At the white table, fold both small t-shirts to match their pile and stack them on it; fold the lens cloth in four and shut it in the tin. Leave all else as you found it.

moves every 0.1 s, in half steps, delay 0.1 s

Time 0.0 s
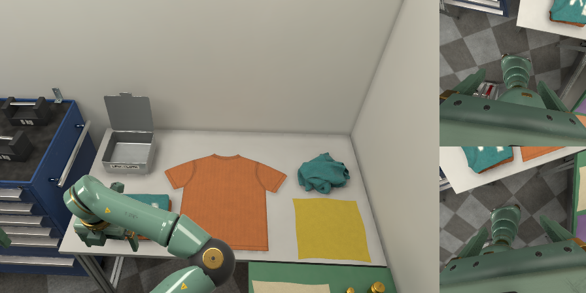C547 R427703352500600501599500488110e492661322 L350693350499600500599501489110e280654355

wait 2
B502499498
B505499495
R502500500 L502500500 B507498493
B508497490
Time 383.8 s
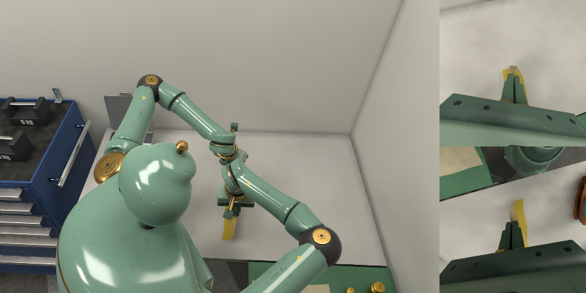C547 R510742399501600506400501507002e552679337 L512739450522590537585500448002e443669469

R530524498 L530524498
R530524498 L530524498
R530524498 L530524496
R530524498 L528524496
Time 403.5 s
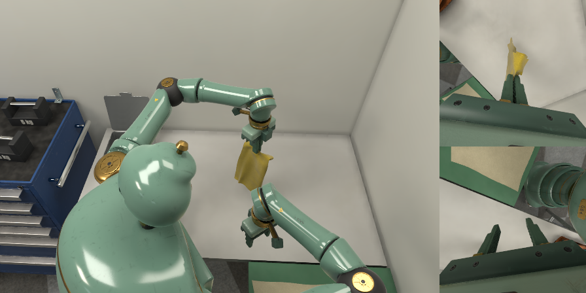C547 R524736374496600504416499445055e564670311 L528715445500600500578499562003e458667464

L514484507500536500500
L512486507500536500500
L512486507502536500500
L512486507502534500500
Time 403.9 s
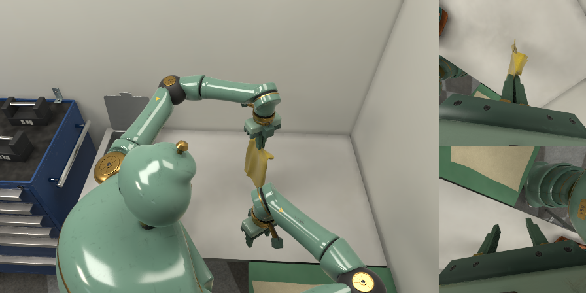C547 R524736374496600504416499445055e564670311 L531712447500600500592500539003e460664462

L512488507500534500500
L512488509500536500500
L512490509500536500500
L510490507500536500500
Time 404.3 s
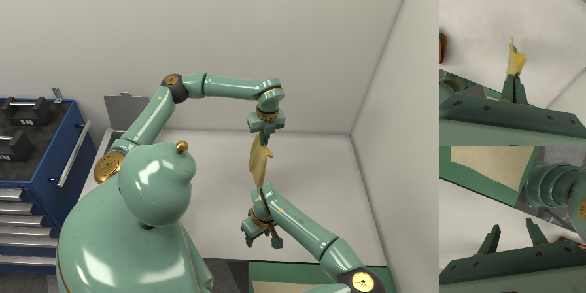C547 R524736374496600504416499445055e564670311 L533709448500600500599500513003e462662460

L510490507500536500500
L510492509502534500500
L510494509502534500500
L512494509500536500500
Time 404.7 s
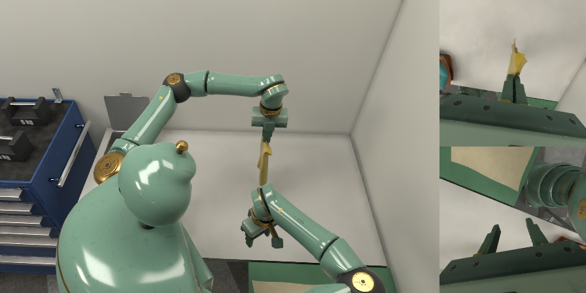C547 R524736374496600504416499445055e564670311 L536708450500600501599500487003e464660459

L512492507500536500500
L510494509500536500500
L510494509500536500500
L510494509500536500500
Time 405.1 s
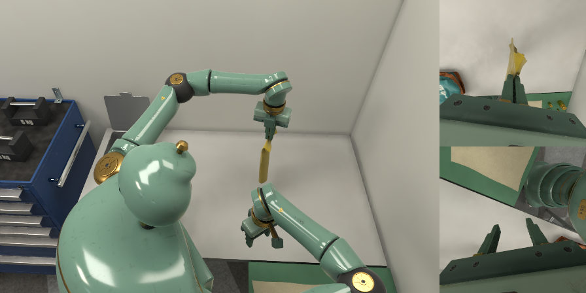C547 R524736374496600504416499445055e564670311 L538707452500600500592500460003e467658457

L510496509500536500500
L510496509500534500500
L510496509502534500500
L510498509502532500500
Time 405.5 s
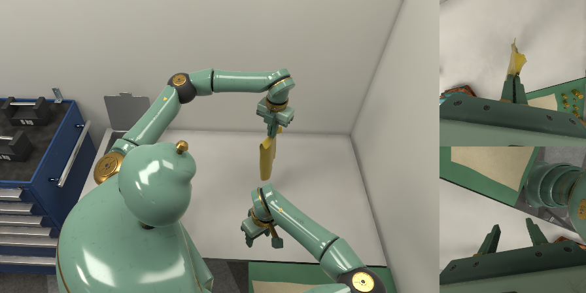C547 R524736374496600504416499445055e564670311 L541706454500600500578500437003e469657455

L508498506500526500500
L506500504500522500500
L504502500500516500500e505468482
L500500500500508500500e502444472
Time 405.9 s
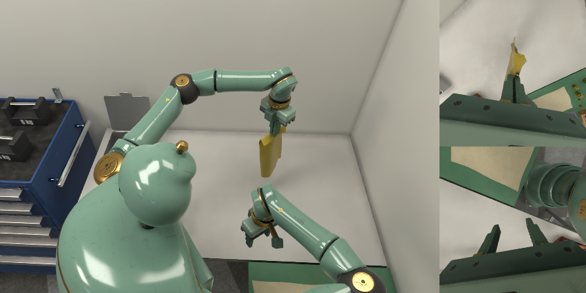C547 R524736374496600504416499445055e564670311 L542706456500600500565500424003e470655453

Le499462482
L498496502
hold
hold
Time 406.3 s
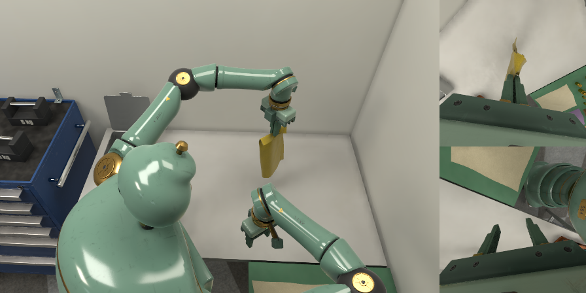C547 R524736374496600504416499445055e564670311 L542706456500600501563500423003e470650450

L500498498
hold
hold
hold
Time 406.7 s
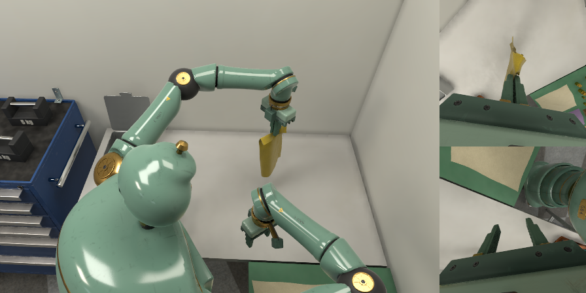C547 R524736374496600504416499445055e564670311 L542706456500600501564500423003e470650450

hold
hold
hold
hold
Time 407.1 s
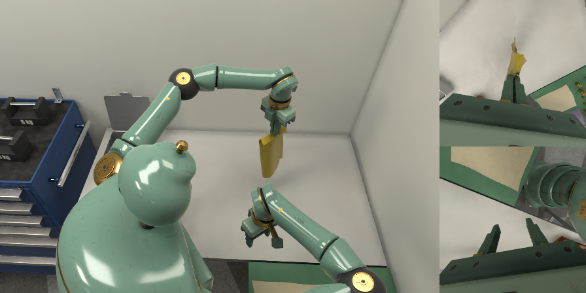C547 R524736374496600504416499445055e564670311 L542706456500600501564500423003e470650450

hold
hold
hold
hold
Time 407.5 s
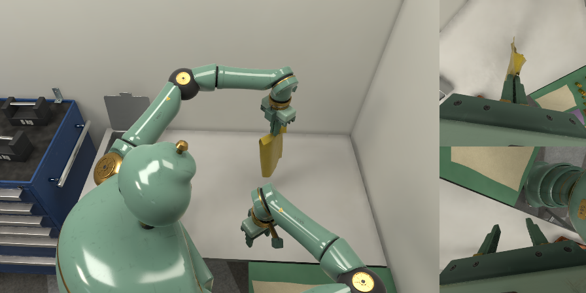C547 R524736374496600504416499445055e564670311 L542706456500600501564500423003e470650450

hold
hold
hold
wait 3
B500501506
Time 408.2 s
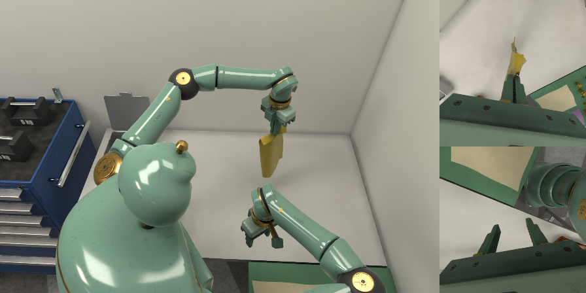C547 R524736374496600504416499445055e564670311 L542706456500600501564500423003e470650450

B499503518
B497506531
B496508545
B495510557
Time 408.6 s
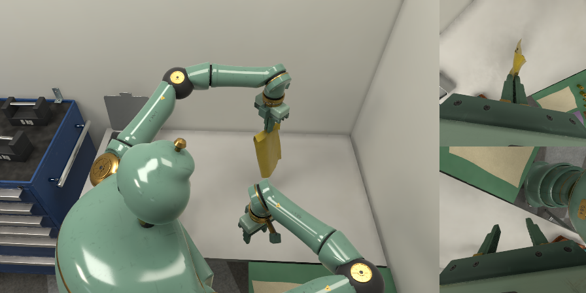C547 R520736380496600504420499440055e564670323 L533706463500600501569501427003e458650454

B494511565
B494512570
B494513572
B493513571
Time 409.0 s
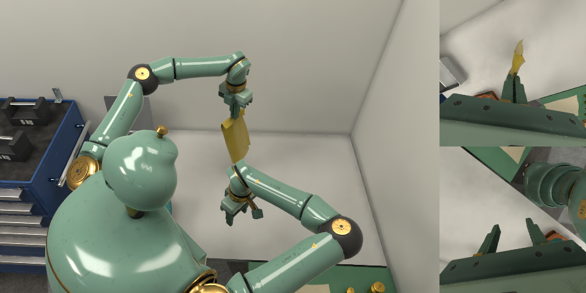C547 R504736397495600503434499425055e558670351 L500706481500600501582500442003e428650457

B493512568
B495510561
B496509552
B497507539
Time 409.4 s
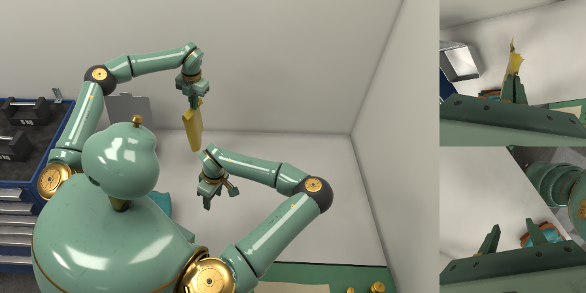C547 R486736410495600502450499414055e549670374 L465706492500600501591500459003e401650454

B498505526
B499502511
hold
hold
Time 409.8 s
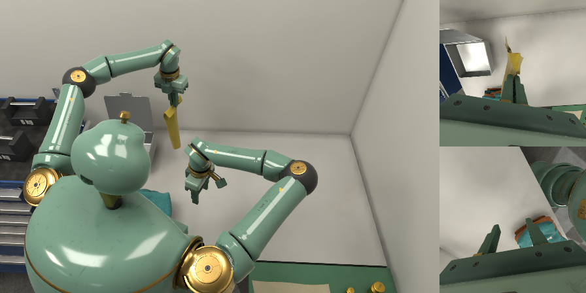C547 R479736414495600502455499411055e546670379 L453706494500600501594500465003e394650453

hold
hold
hold
hold
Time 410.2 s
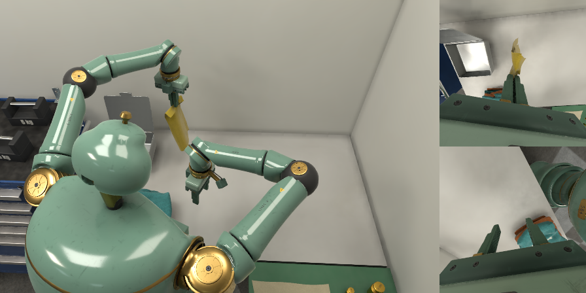C547 R479736414495600502455499411055e546670379 L453706494500600501594500465003e394650453

hold
L494498500500498500500
L486498499
L480500499500496500500
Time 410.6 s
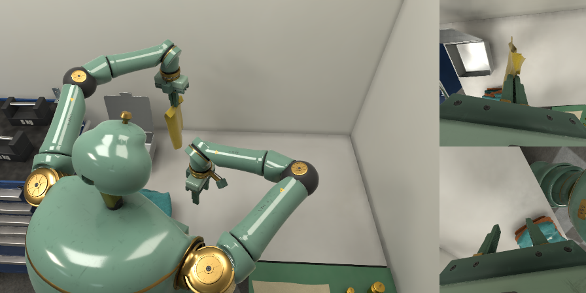C547 R480736414495600502455499411055e546670379 L453705494500600501594500466003e393650453

L474500498500494500500
L468500498500494500500
L462498498500492500500
L456498499500490500500
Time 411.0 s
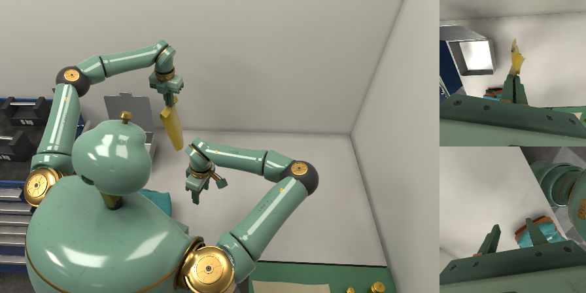C547 R480736414495600502455499411055e546670379 L447706494500600501595500469003e386649453

L452500499498490500500
L450500499498490500500
L450500499500490502500
L450500499500490502500
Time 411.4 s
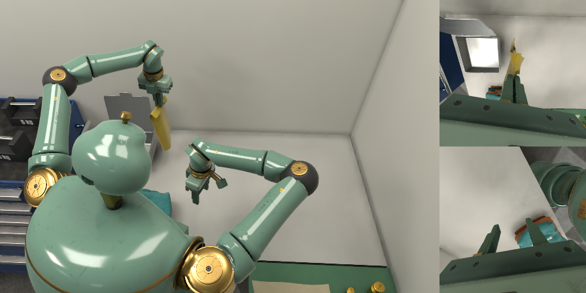C547 R480736414495600502455499411055e546670379 L437706494500600500597500477003e376649452

L450498499500490500500
L450498499500490500500
L450500499500490500500
L450500499500490500500
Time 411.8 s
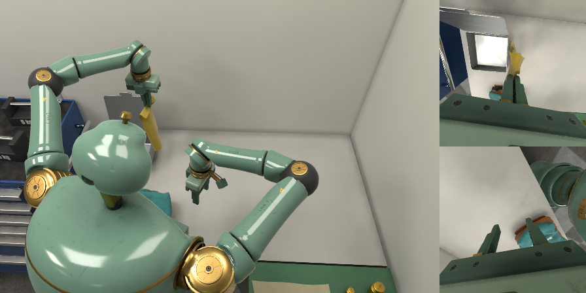C547 R480736414495600502455499411055e546670379 L426706494500600501599500484003e367649451

L450500499500490502500
L454500499500490502500
L460500498498492500500
L466498498498492500500e470514494
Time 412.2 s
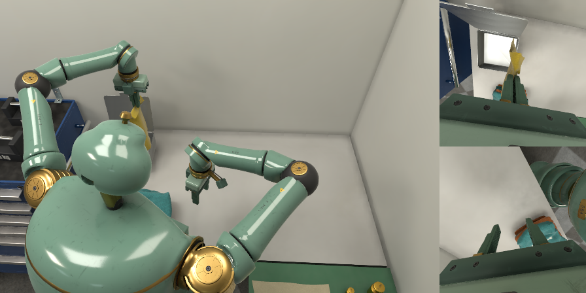C547 R480736414495600502455499411055e546670379 L416707494500600500600500491003e359650449

L470498500500494500500
L478500501500496500500
L486498499500496502500
L492498498
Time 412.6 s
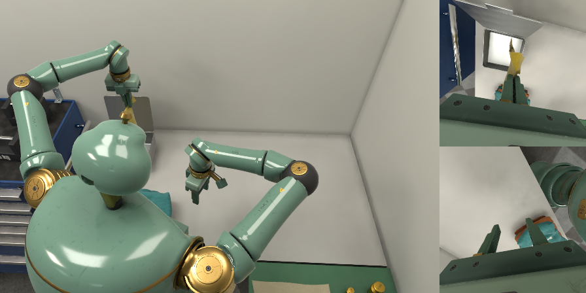C547 R479736414495600502455499411055e546670379 L410707494500600500600500495003e355652448

hold
hold
hold
hold
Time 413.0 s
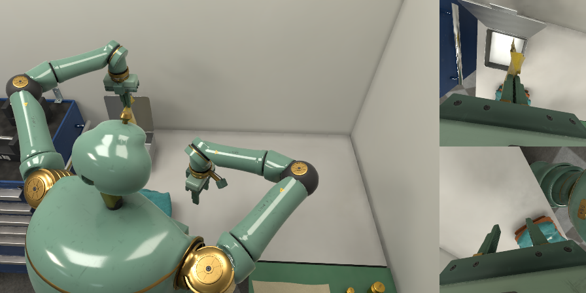C547 R480736414495600502455499411055e546670379 L409707494499600500600501496003e355652448

hold
hold
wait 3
L502502496
L502504492500500498500
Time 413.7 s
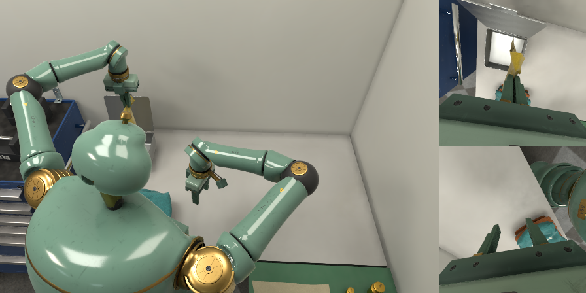C547 R480736414495600502455499411055e546670379 L410707494499600500600501496003e355652448

L505506490
L505508488
L507514484
L507518484
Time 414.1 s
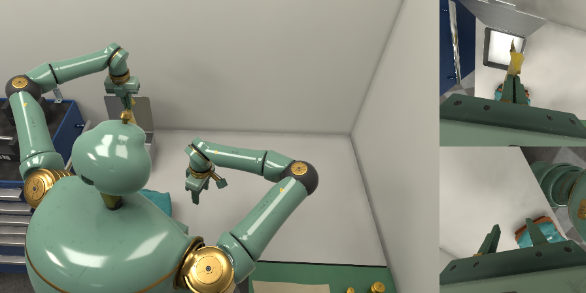C547 R480736414495600502455499411055e546670379 L411709492500600500600500495003e354653448

L507522486
L507528490502500498500
L504532494
L502534498500500500500
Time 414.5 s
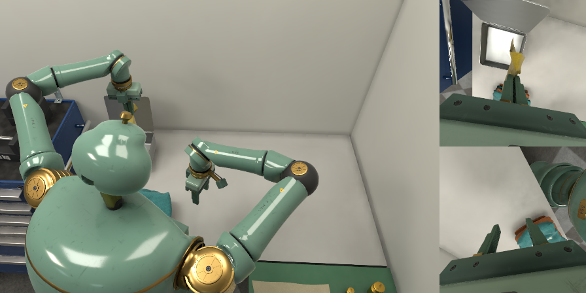C547 R480736414495600502455499411055e546670379 L412714489501600501600499495003e353656448

L502534498
L504534498
L502534498
L500532498
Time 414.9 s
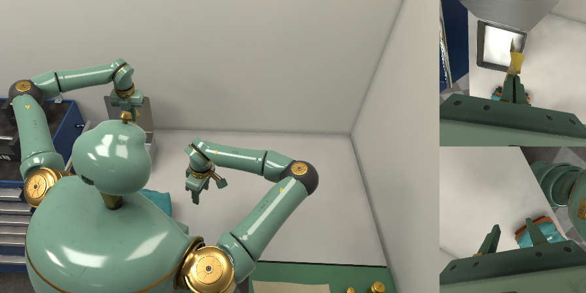C547 R480736414495600502455499411055e546670379 L413722489500600500600500495003e353659450

L496532498
L490528499
L482526501
L476524503
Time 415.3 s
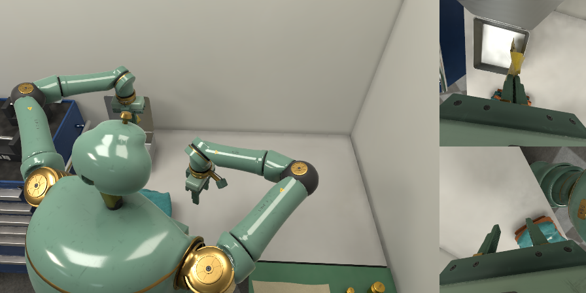C547 R480736414495600502455499411055e546670379 L412729489500600500600500495003e352663450

L472522502
L472522502
L472522502
L474520502
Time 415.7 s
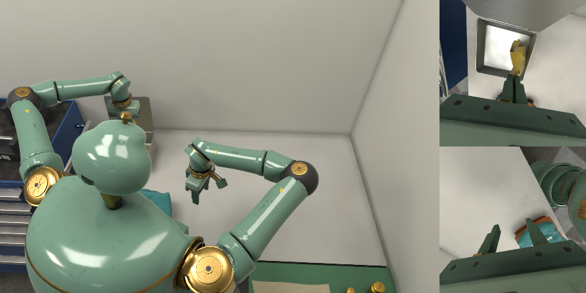C547 R480736414495600502455499411055e546670379 L406734490501600500600499495003e348666449

L474520502
L474520504e482522495
L472520504
L472522504
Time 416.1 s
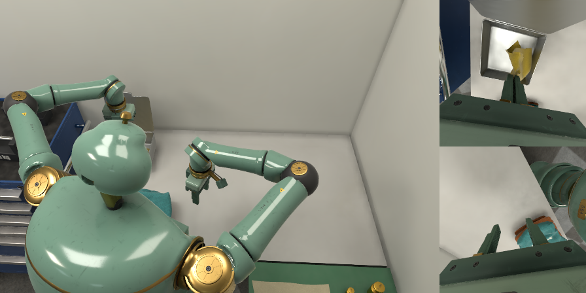C547 R480736414495600502455499411055e546670379 L400739491500600500600500495003e344669447

L474522504
L474520504
L474522504
L474522504
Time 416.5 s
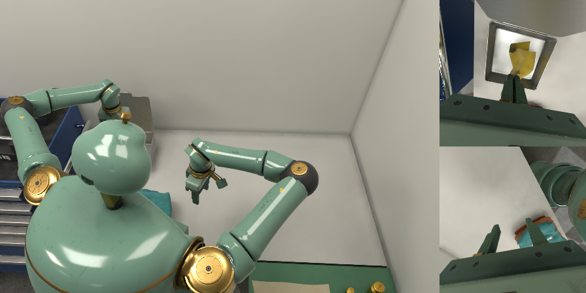C547 R480736414495600502455499411055e546670379 L394744492501600500600499495003e341672446

L474522504
L476522505
L476524503
L476524503
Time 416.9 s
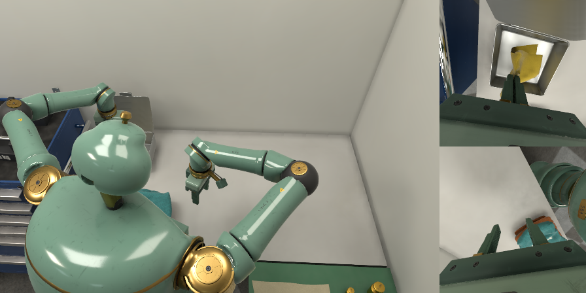C547 R480736414495600502455499411055e546670379 L389749494501600500600499495003e339674445

L476524505
L478526505
L482524503
L486520501
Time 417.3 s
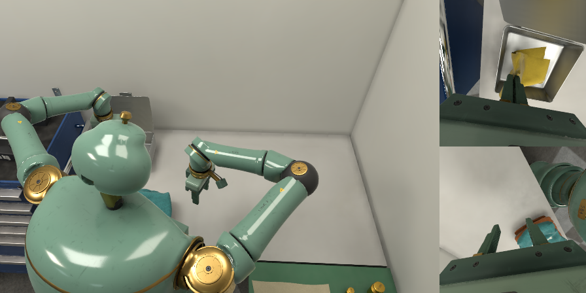C547 R479736414495600502455499411055e546670379 L384755495501600500600499495003e338677444

L490518501
L492514502e496514498
L494510500
L494508500
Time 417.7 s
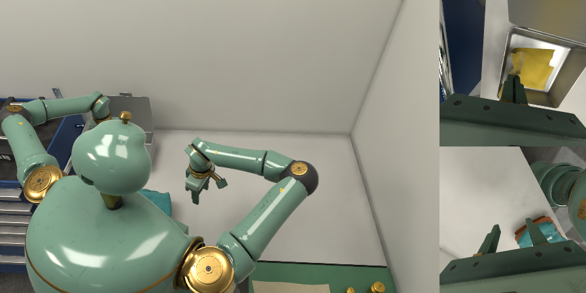C547 R480736414495600502455499411055e546670379 L382759495501600500600499495003e337679444

hold
hold
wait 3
L500496498
L500490498
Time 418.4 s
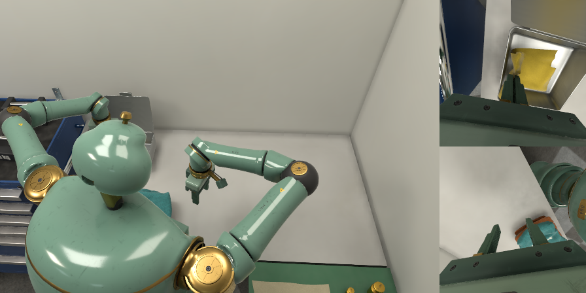C547 R480736414495600502455499411055e546670379 L381759495501600500600499495003e337679444

L502482498
L502478498
L502472496500500502500
L502466496
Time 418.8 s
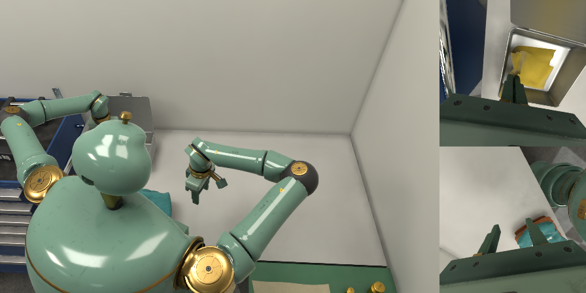C547 R480736414495600502455499411055e546670379 L382756495501600500600499496003e336678443

L502466496
L504466496
L504466496
L502464498
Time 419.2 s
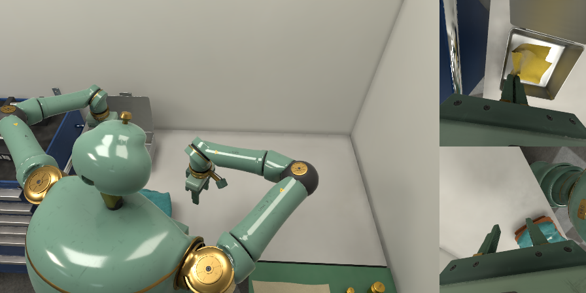C547 R479736414495600502455499411055e546670379 L382748494500600500600500495003e335676442

L502464496
L504464496
L504466496
L502466496
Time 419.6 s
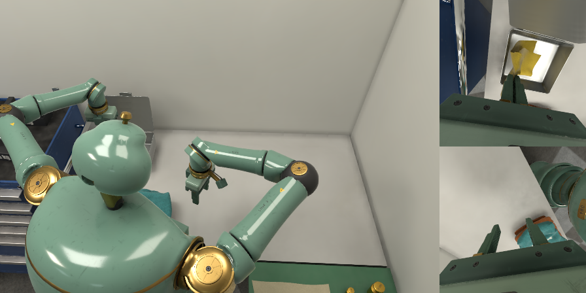C547 R479736414495600502455499411055e546670379 L383741494500600501600500495003e334674441

L502464496
L500464496
L500466496
L500466496
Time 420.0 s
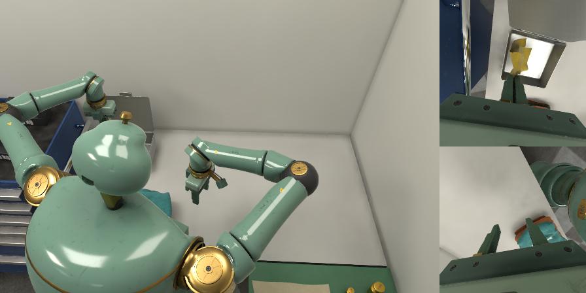C547 R480736414495600502455499411055e546670379 L383733493500600500600500495003e334672440

L500464498
L500466498
L502470498
L500474498
